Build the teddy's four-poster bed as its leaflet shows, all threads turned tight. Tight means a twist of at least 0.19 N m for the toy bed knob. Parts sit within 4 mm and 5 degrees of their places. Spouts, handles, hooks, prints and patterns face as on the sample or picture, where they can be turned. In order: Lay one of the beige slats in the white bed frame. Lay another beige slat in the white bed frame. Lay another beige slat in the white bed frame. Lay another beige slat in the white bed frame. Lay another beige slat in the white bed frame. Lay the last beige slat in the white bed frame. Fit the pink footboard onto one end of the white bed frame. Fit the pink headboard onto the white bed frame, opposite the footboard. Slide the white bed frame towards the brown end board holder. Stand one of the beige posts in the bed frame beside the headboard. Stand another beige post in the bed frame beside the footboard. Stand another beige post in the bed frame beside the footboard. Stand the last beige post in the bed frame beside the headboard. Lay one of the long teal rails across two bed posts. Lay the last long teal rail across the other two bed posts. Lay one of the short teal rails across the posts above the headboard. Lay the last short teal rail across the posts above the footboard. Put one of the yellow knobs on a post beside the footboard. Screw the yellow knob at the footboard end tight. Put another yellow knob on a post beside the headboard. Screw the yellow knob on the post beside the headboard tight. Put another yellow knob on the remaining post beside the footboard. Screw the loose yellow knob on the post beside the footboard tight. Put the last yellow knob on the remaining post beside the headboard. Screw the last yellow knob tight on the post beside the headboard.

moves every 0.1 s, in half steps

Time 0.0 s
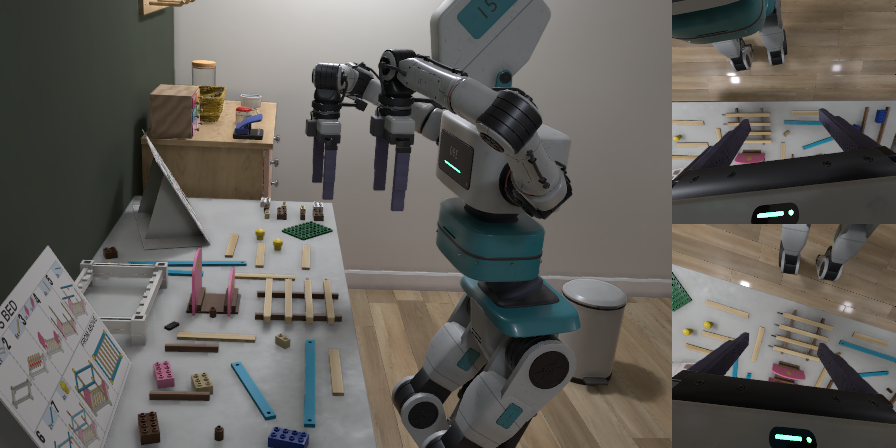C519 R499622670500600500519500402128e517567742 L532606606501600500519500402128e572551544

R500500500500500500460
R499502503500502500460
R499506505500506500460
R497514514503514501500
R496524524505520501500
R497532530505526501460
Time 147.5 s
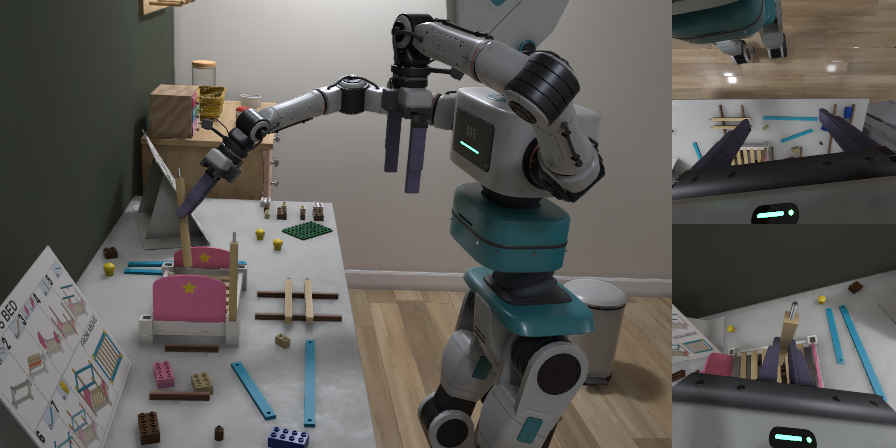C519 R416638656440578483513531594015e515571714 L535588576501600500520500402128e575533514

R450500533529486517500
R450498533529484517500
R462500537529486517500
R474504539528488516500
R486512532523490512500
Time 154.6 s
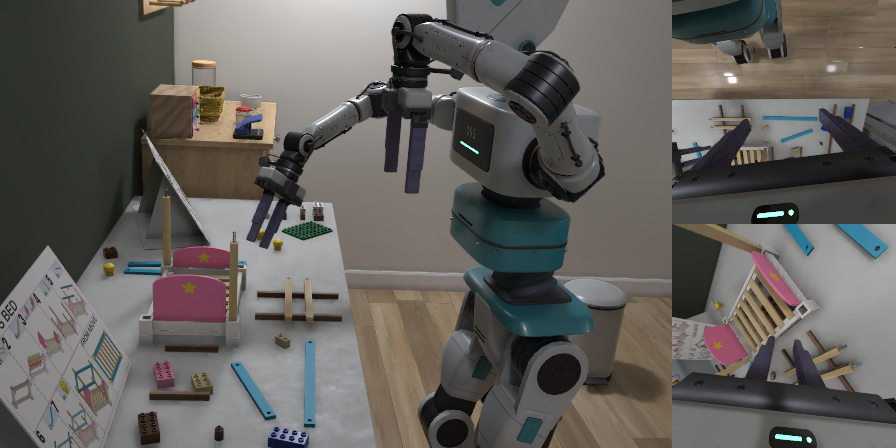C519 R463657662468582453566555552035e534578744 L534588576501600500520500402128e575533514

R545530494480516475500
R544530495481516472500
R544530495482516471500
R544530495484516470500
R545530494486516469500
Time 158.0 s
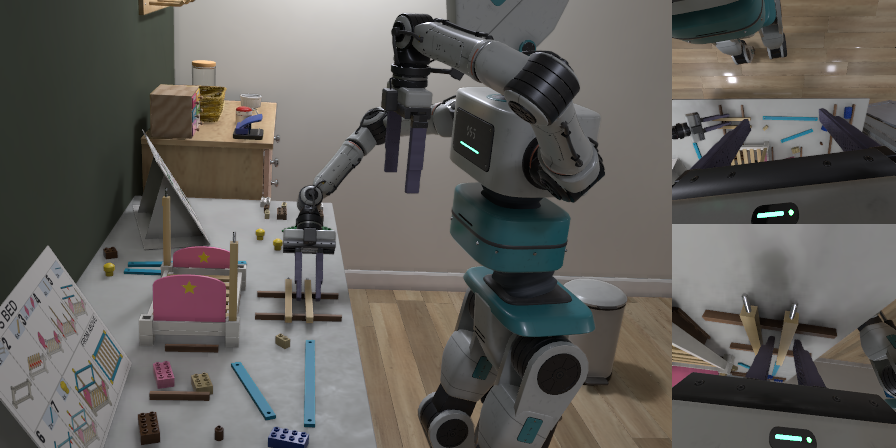C519 R494685650504571429600500505035e536596742 L535588576501600500520500402128e575533514

hold
hold
hold
hold
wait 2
R500492500
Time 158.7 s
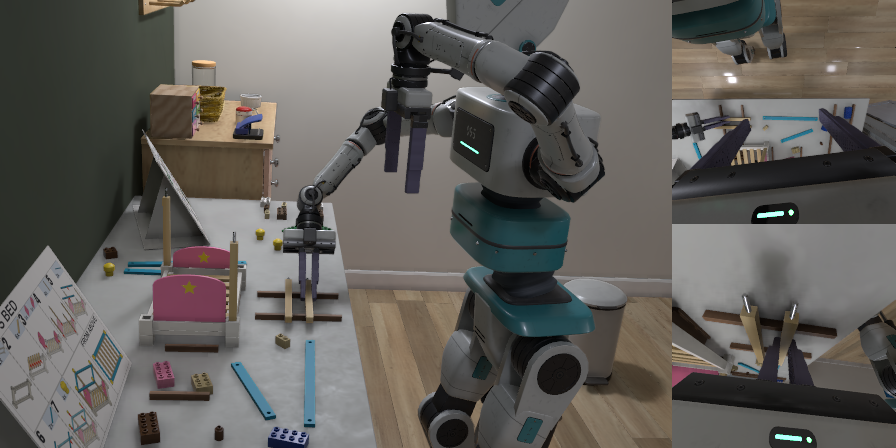C519 R494685650504571429600500505015e536596742 L535588576501600500520500402128e575533514

R500484500
R498472501
R498460501502498503500
R493456504503496510500
R487460506507492515500
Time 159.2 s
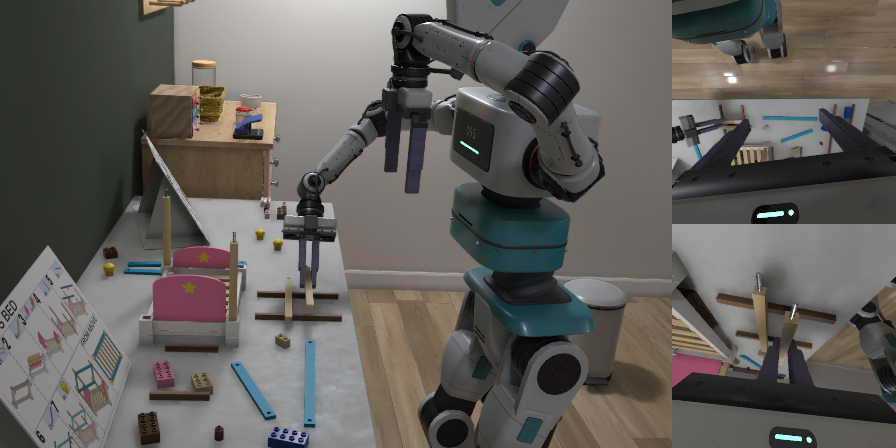C519 R493676651502572431600505507015e537591745 L535588576501600500520500402128e575533514

R479466508508488521500
R475472508512486528500e498472504
R474478511512484532500e497470502
R472478512512484532500e499476503
R471478513512484532500e502484503
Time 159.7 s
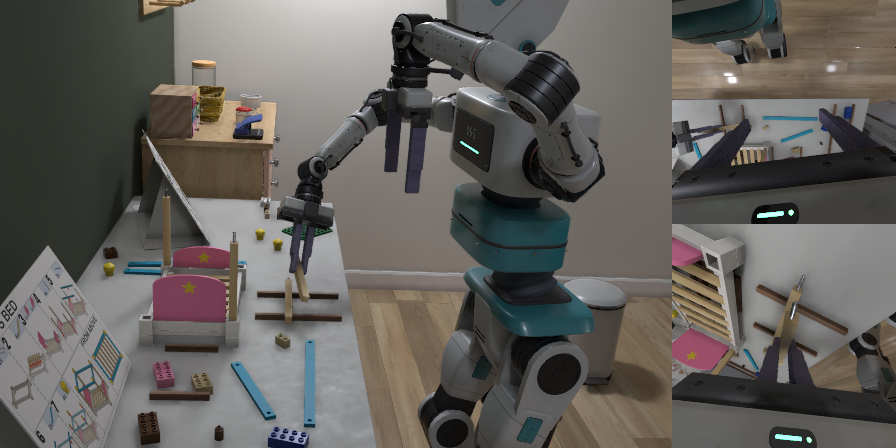C519 R486669654490579439593530523015e537584746 L535588576501600500520500402128e575533514

R471478513514484531500
R472478512514484531500
R473478509514484531500
R471478510514484531500
R471476513518484529500
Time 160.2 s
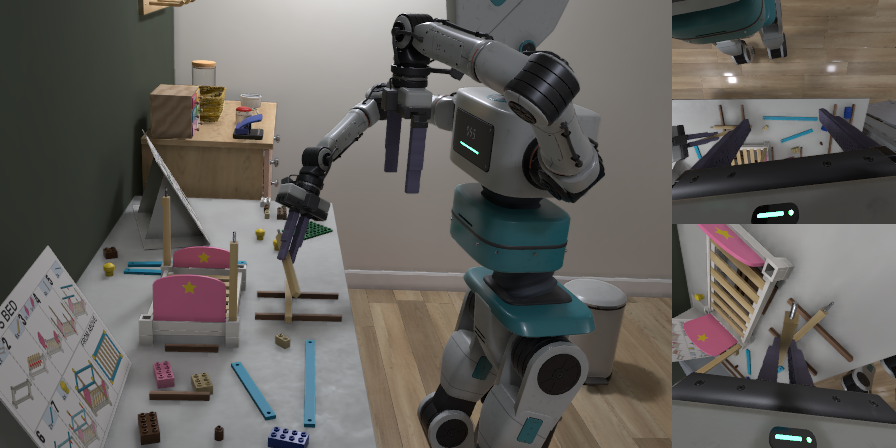C519 R478663657475581447576550542015e538580747 L535588576501600500520500402128e575533514

R473478514519484528500
R472478512521482527500
R472478512523482526500
R472476512523484523500
R472476512523484526500
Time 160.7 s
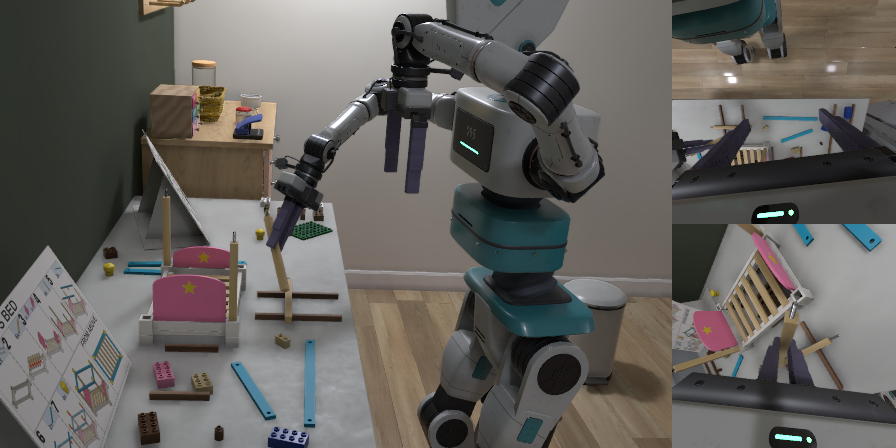C519 R471657661462583460554555564015e537577746 L534588576501600500520500402128e575533514

R472476512523482526500
R472476512522482524500
R471476513523482523500
R473476514525484522500e489484490
R473476514527484521500
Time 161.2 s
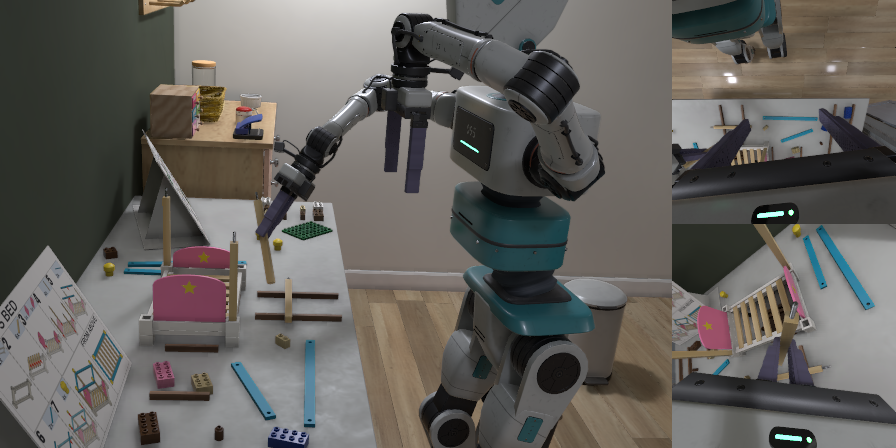C519 R464651664450581470532549581015e536574745 L534588576501600500519500402128e575533514

R473476514529484520500
R473478514530484519500
R473476514529484517500
R474476511529484517500
R473474514531484516500e487480482
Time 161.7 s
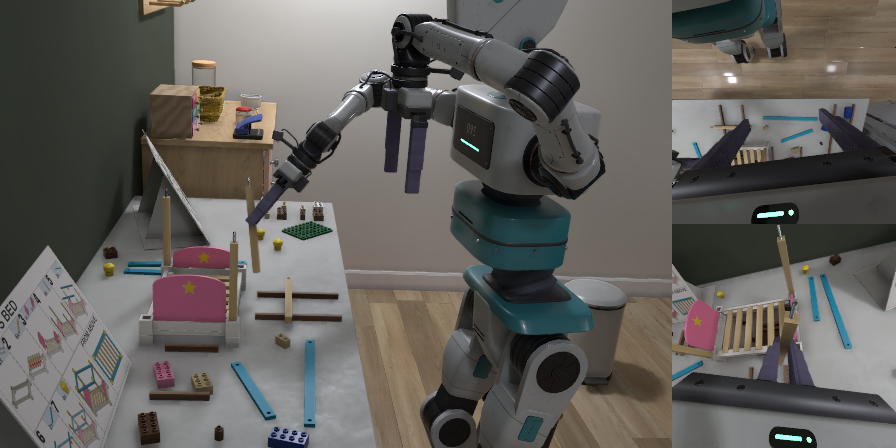C519 R456644668439578485509526596015e532571742 L535588576501600500520500402128e575532514

R473474514531484516500
R475478513528486516500
R477482509525488515500
R482496509522490513500
R487508506517492508500
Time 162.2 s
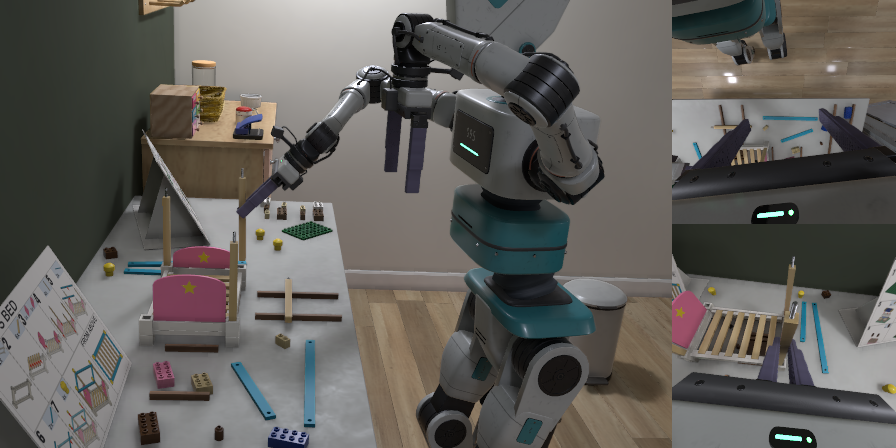C519 R450639670431572495496504600015e529568738 L535588576501600500520500402128e575534514

R493514504
R497514502
hold
R500504500
hold
hold
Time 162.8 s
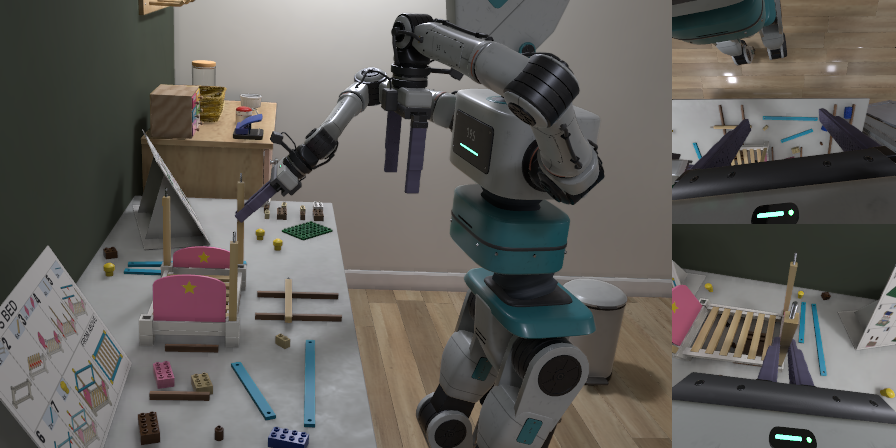C519 R449642671430571496494500600015e528569737 L535588576501600500520500402128e575534514

hold
R502502499
R502504499
R502506499501498502500
R503508501
R503512501
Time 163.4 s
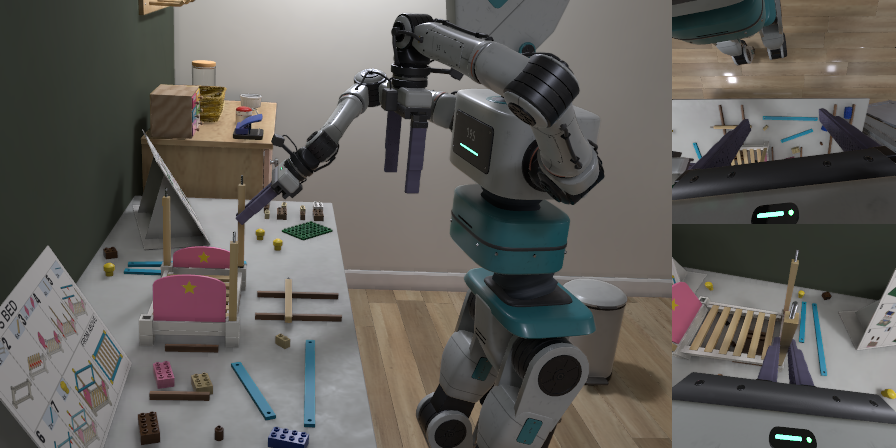C519 R450644671429570496494500600015e528570737 L534588576501600500520500402128e575534514

R500512500
R500514500
R500518500
R500522500
R500524500
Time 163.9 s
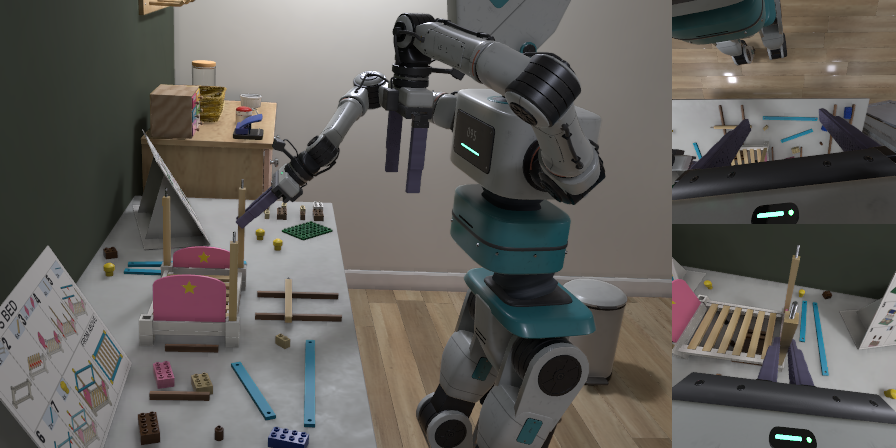C519 R450646671429570496494500600015e528571737 L535588576500600500519500402128e575534514

hold
hold
hold
R499538503
R499556503
R497558502
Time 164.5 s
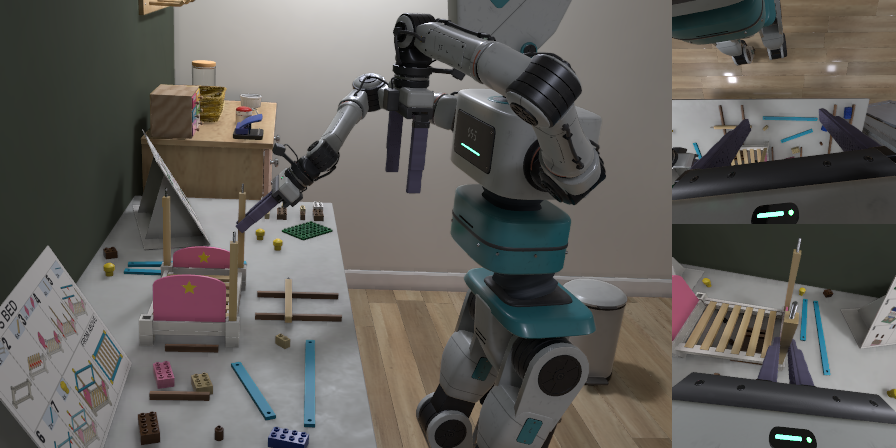C519 R450650671428569496494500600015e527573736 L535588576500600500520500402128e575534514

R492548502e489514486
R494534501
R497522502
R501514502
R504508502
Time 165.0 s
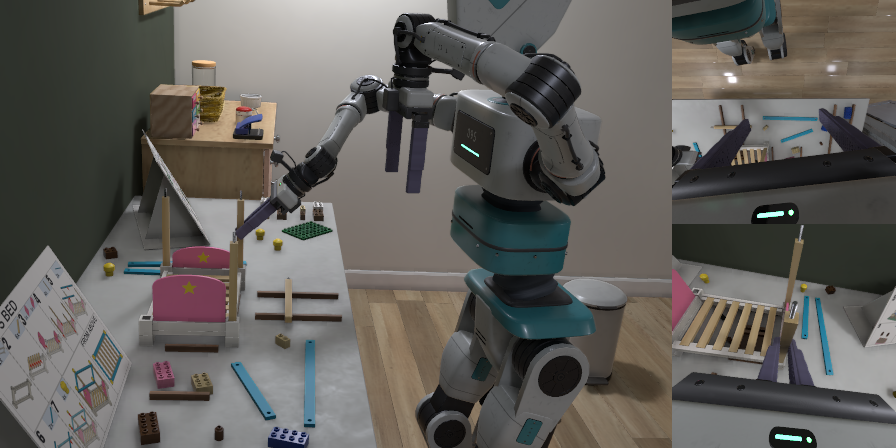C519 R449653671429570496494500600015e526574735 L535588576500600500520500402128e575534514

R504506502
hold
hold
hold
hold
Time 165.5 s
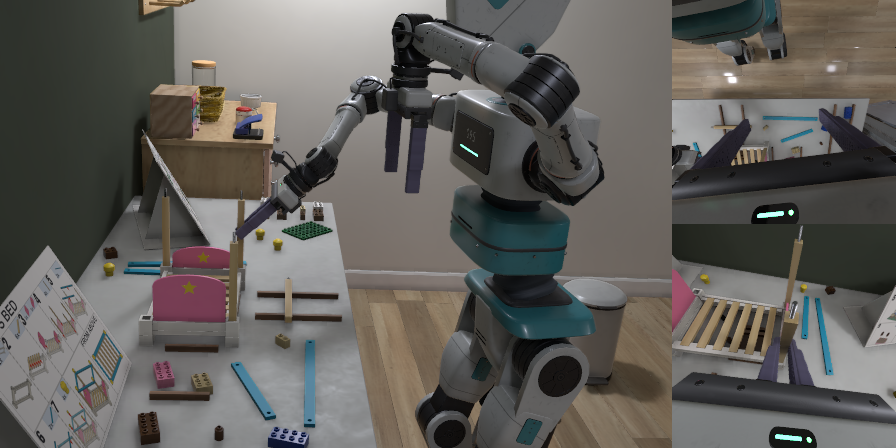C519 R449653671428570495494500600015e526574735 L535588576501600500520500402128e575534515

hold
R504506502501502497523
hold
hold
hold
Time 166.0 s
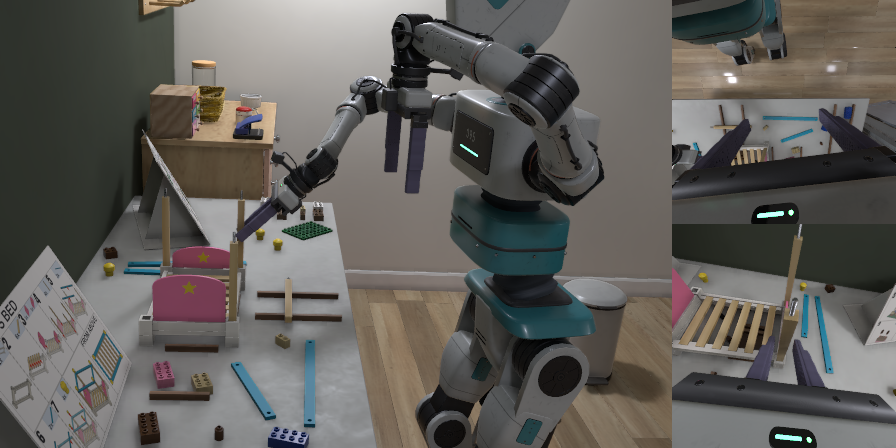C519 R450654671429570496494500600038e526574735 L534588576501600500519500402128e575534515

hold
R499498498
hold
hold
hold
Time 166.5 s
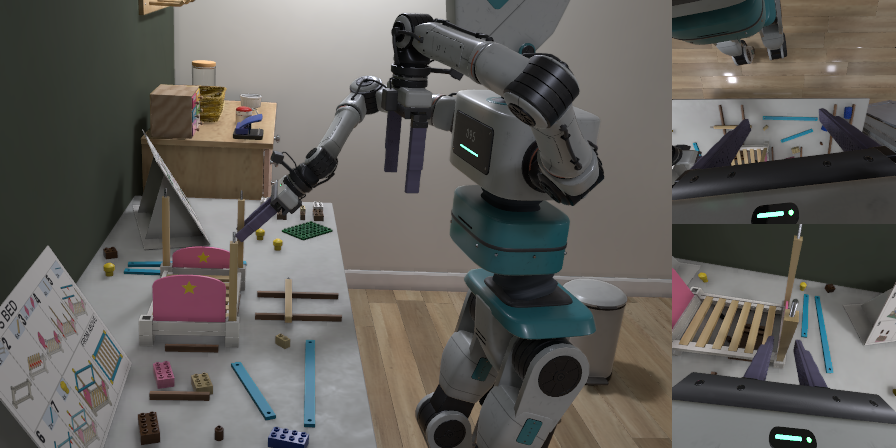C519 R450654671429571496494500600038e526574735 L534588576501600500520500402128e575534515

R505496501
R513488502
R524476502
R533470501500500500497
R537470499496502498500
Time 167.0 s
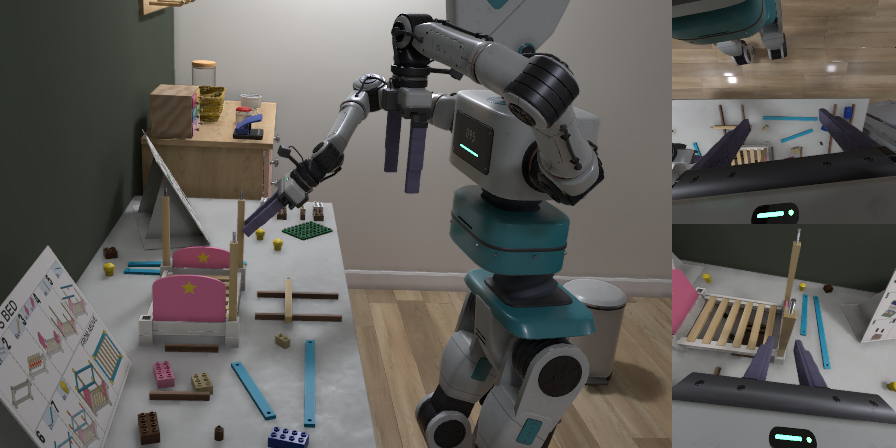C519 R454649671429570496494500600038e529573738 L535588576501600500520500402128e575534515

R535476500490504495500
R528492497482508490500e517494516
R520506495476512487500e513494513
R516518492472514484500e513502513
R514522492471516483500e512512512
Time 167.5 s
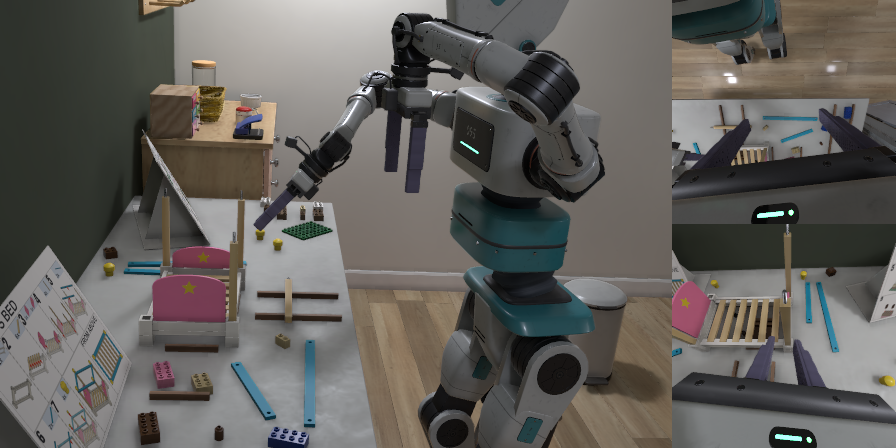C519 R461647670435575490502515599035e533571743 L535588576501600500519500402128e575533514

R514524492471516483500e512512512
R513522490471516483500e513512513
R513522490469516484500e515514514
R511520491469516484500e515512514 Le500502500
R511518491472514484500e511510510
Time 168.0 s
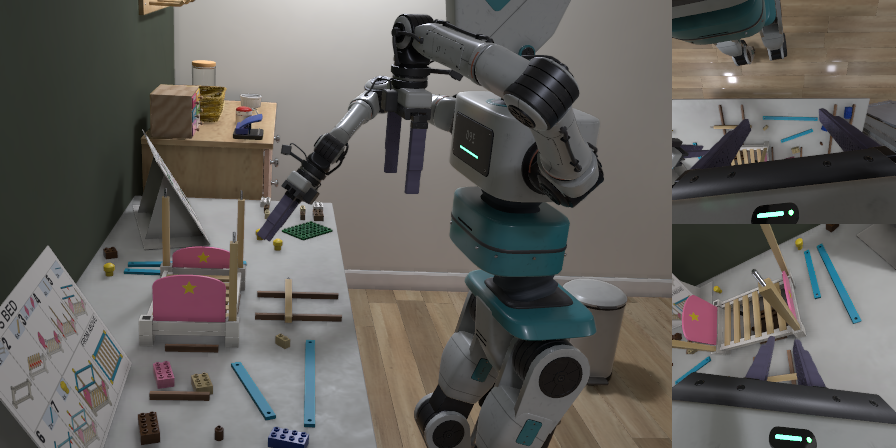C519 R465654667446580476523542588035e537575746 L534588576501600500520500402128e575534515

R514520492472516482500
R514524492475516478500
R514522492477516477500
R514520492477516477500
R515520491477518477500
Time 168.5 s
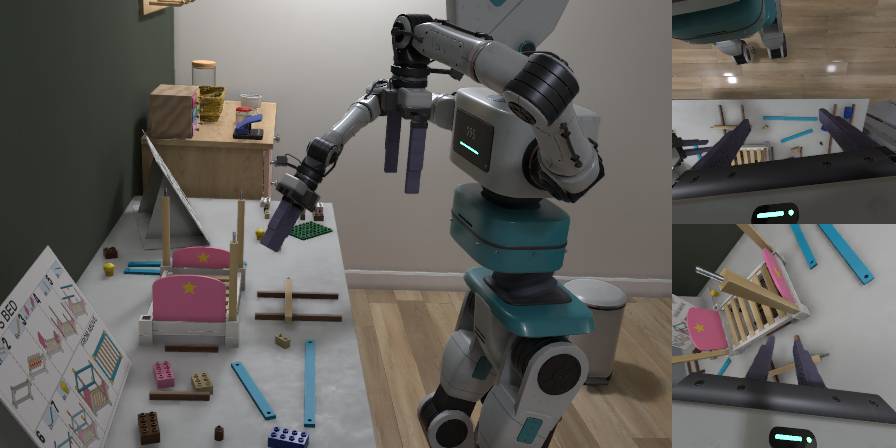C519 R468659665456583465543554573035e538577747 L534588576501600500520500402128e575533514

R514520492478518476500
R514520492478516476500
R514520492478516476500
R514520492478516476500
R514520492479516473500
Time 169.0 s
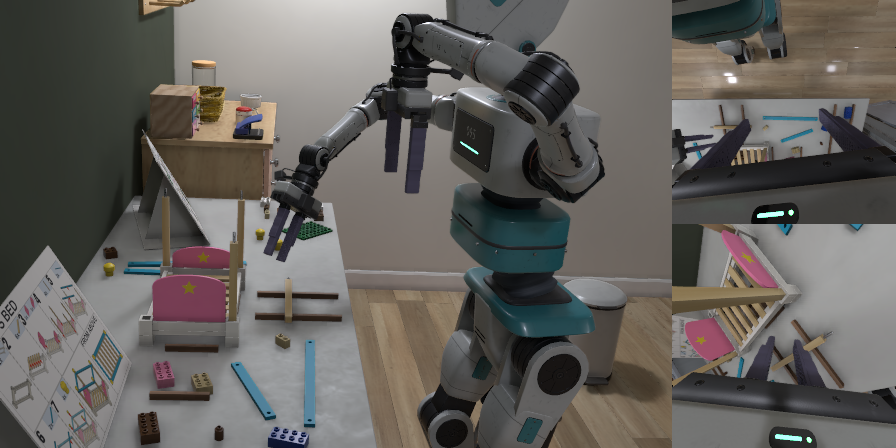C519 R472665663470582452568554550035e538580747 L535588576501600500520500402128e575533514

R514518492479516473500
R514518492482516474500
R516520492485516472500
R515520491486516469500
R514520492488516468500
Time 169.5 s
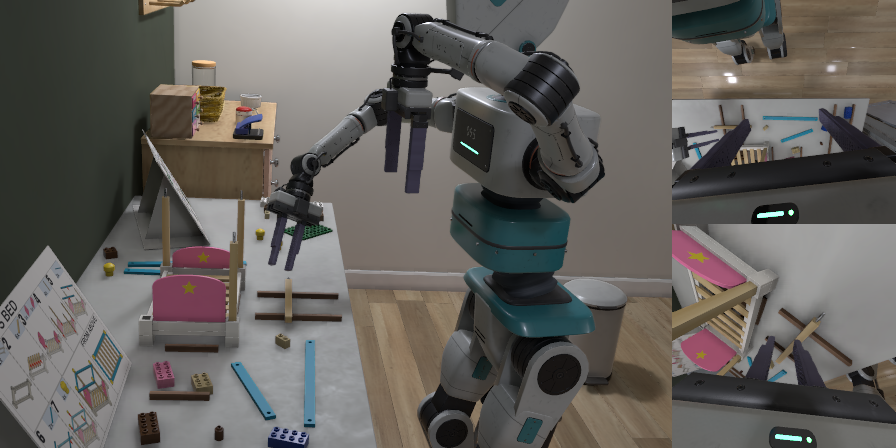C519 R476670661482580443585542532035e537584746 L535588576501600500520500402128e575533514

R515518493488516468500
R516518492486516469500
R514518492486516469500
R513518494489514470500
R512516493488512472500
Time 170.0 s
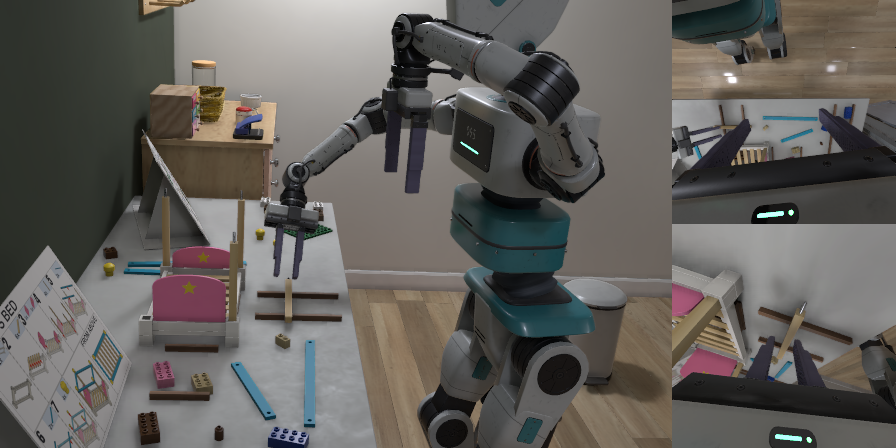C519 R480675659498575434598514513035e535589743 L535588576501600500520500402128e575533514

R510514494490512476500
R507510496494510483500
R505504497497506490500
hold
R500502500499500498500
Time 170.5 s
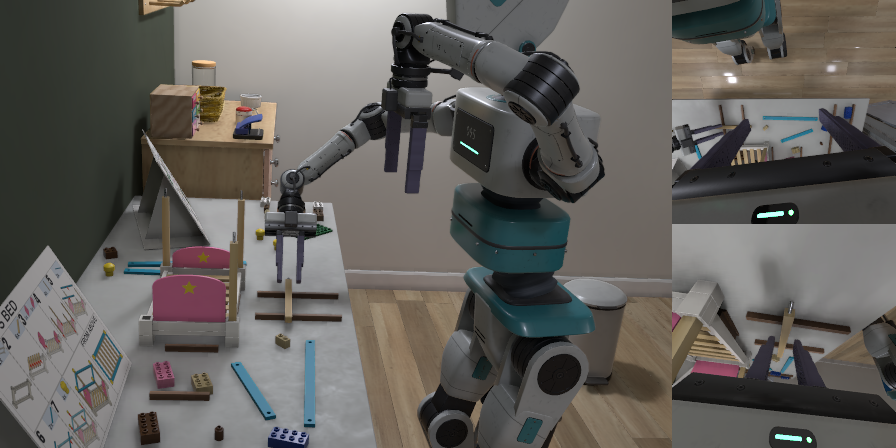C519 R482677658503571430600500505035e534592741 L535588576501600500520500402128e575533514

hold
hold
hold
R501504497
R500508493
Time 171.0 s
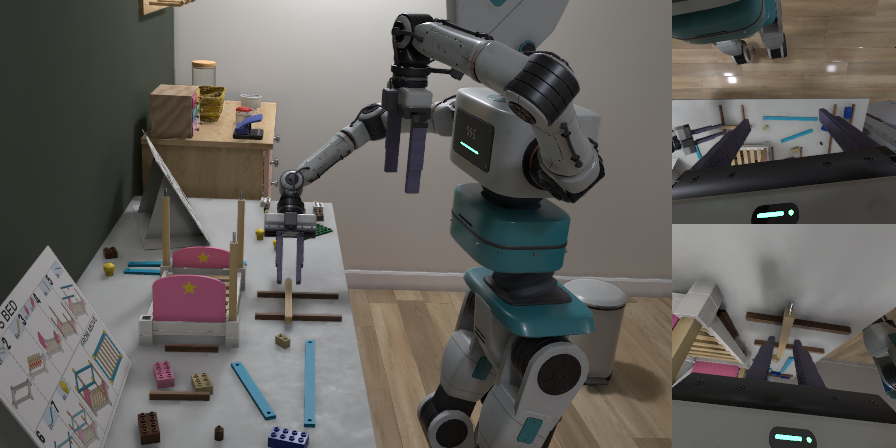C519 R482678657504571430600500505035e534593741 L535588576501600500520500402128e575533514

R501516486
R502520480e483506484
R503522477
R499520479
R501518483
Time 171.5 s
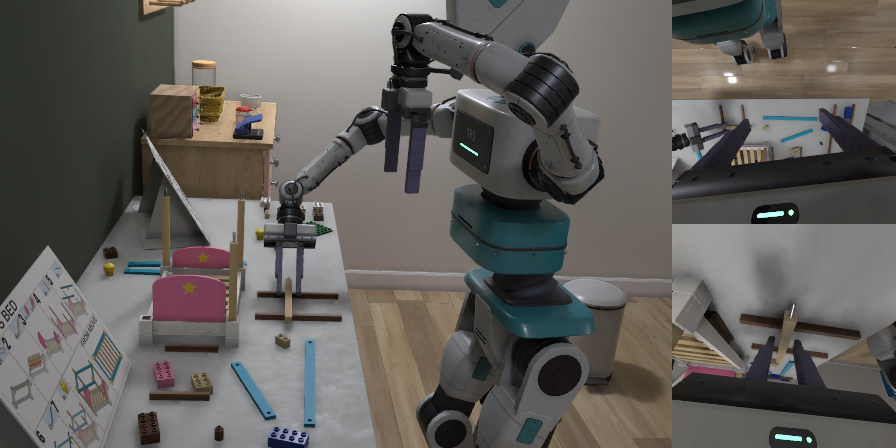C519 R482683652504571430600500506035e531595737 L534588576501600500520500402128e575534514

R501514486
R500510488
R500506493
hold
hold
R500500500500500500465
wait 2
